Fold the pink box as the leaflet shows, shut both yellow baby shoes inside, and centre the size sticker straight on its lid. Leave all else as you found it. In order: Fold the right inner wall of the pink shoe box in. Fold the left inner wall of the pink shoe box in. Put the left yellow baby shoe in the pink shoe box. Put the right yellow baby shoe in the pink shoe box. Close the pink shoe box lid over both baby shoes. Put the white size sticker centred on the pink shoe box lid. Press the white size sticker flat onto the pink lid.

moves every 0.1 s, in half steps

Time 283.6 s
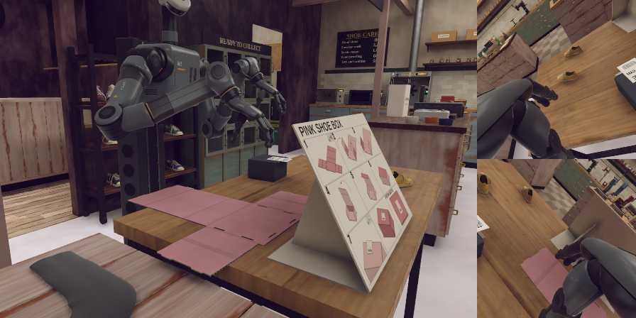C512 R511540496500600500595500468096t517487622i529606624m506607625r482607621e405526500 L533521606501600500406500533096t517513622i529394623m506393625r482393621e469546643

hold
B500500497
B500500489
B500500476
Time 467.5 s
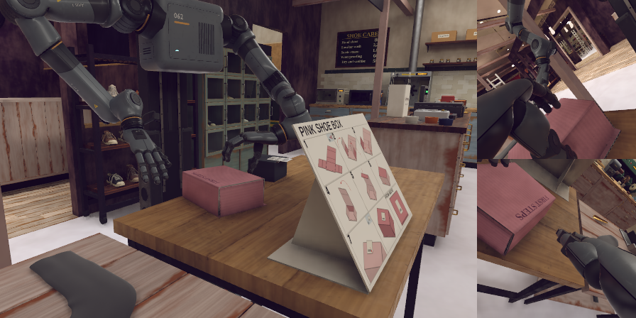C512 R432562479495600506559507419028t558603574i533642597m506653601r478644597e364449469 L501553493453588494587548510071t517501624i527414625m506411625r484414621e538496578

R411474543492522493500 L517460514501502492500t500494499m500505500
R410476544491524495500 L529462526502510494500t500491499m500503500
R415478542491522495500 L546464540501518496500t500491501i499507500m500504500
R445486528495514496500 L561468553500524500500t500499500i500501500m500501500e534472513
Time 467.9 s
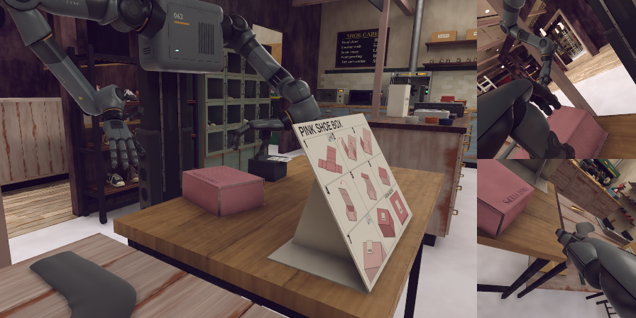C512 R415557487500600500547500412028t558603574i533642597m506653601r478644597e357441475 L507546499456590497590544505060t517493624i527416625m506415625r484414621e544493583

R477496512 L571470561501528503500t500495500i500502500m500501500e534468511
L576472564501530503500t500500499i500497500m500499500
L576472564501530503500
L574470564501532503500
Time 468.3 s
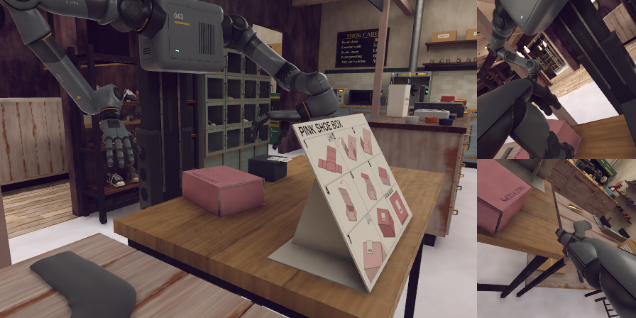C512 R413556488500600500545500410028t558603574i533642597m506653601r478644597e357440476 L525539514456589508588545483059t517491623i527416625m506415625r484414621e550487586

R500500500 L573470566501532503500e536452505
L575470568501530503500e547432505
L575470566501530503500e546424502
L575470566502532501500e538426500
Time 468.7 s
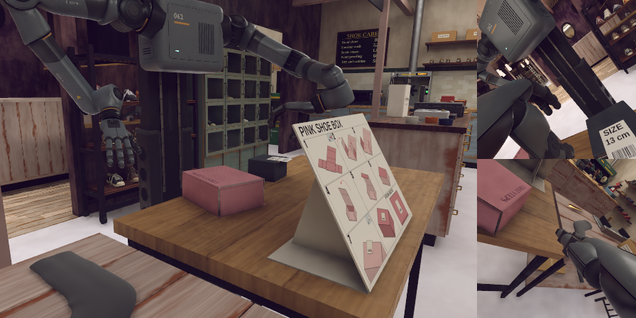C512 R413556488500600500545500410028t558603574i533642597m506653601r478644597e357440476 L541532529458589518581546464059t517492623i527416625m506415625r484414621e559474588

L572472563502530501500e530430499
L548482541499518502500e518454497
L518492516500508500500
L503500503
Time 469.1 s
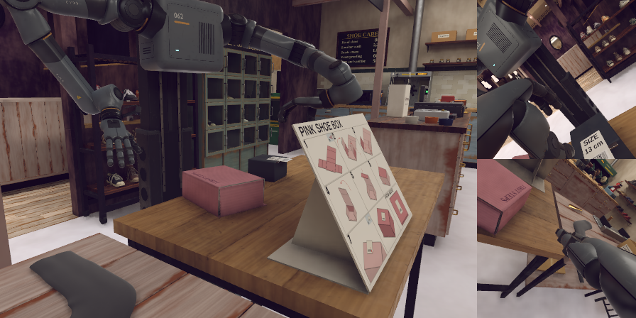C512 R413556488500600500545500410028t558603574i533642597m506653601r478644597e357440476 L549529536459588523576547455059t517492623i527416625m506415625r484414621e563464588

hold
hold
R500508500e506508496 L500508500e500510500
R500522500e506522496 L500522500e500524500
